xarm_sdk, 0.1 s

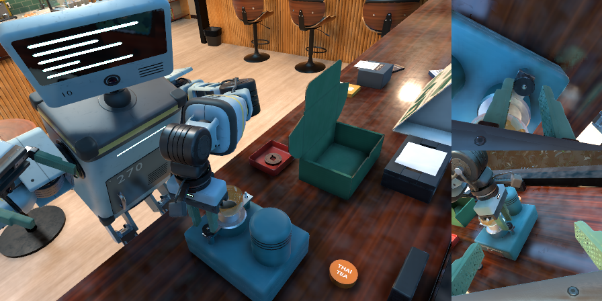R 345 -283 322, 77 49 -42, 51 -86 -7, 110. L 491 -83 148, 1 -1 -100, -97 -25 -1, 32. Base. Camera 846 -325 650, -58 55 -60, 74 66 -12
right.set_servo_cartesian([344.5, -282.8, 322.0, -171.1, -64.7, 22.6])
right.set_gripper_position(850)
left.set_servo_cartesian([490.6, -83.1, 148.2, -179.5, -0.9, -75.8])
left.set_gripper_position(246)
base.move(0.0, 0.0, 0.0)

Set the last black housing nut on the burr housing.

right.set_servo_cartesian([344.1, -282.9, 322.1, -171.2, -64.7, 22.6])
left.set_servo_cartesian([466.8, -87.2, 174.1, -176.1, -5.9, -74.5])
base.move(-0.1, 0.2, 0.0)
